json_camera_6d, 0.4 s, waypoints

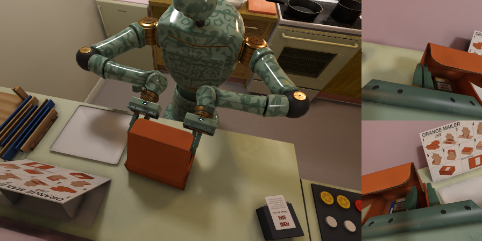R -164 42 652, -33 91 -23, -94 -30 18, 26. L 38 102 616, -31 91 -26, -95 -28 15, 2. Base. Camera 711, 4 -57 -82
{"right": {"position": [-0.164, 0.042, 0.652], "rotation": [-0.097, -0.276, -0.956, -0.938, -0.296, 0.180], "gripper": 0.026}, "left": {"position": [0.038, 0.102, 0.616], "rotation": [-0.065, -0.298, -0.952, -0.949, -0.277, 0.152], "gripper": 0.002}, "base": [0.000, 0.000, 0.000]}

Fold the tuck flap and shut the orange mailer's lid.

{"right": {"position": [-0.153, 0.013, 0.659], "rotation": [-0.099, -0.274, -0.957, -0.937, -0.298, 0.182], "gripper": 0.026}, "left": {"position": [0.038, 0.103, 0.616], "rotation": [-0.065, -0.297, -0.953, -0.949, -0.278, 0.151], "gripper": 0.000}, "base": [0.000, 0.000, 0.000]}
